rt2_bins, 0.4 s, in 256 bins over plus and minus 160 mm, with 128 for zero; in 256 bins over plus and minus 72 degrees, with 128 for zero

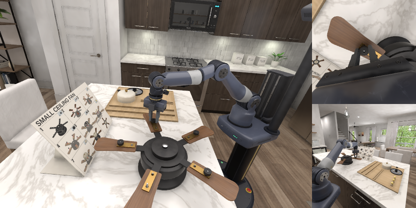R 700 -46 143, 0 0 -100, -68 73 0, 27. Base. Camera 992 588 614, -37 -80 -47, -92 39 7

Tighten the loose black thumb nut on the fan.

0 128 128 128 128 128 77 214 128 128 128
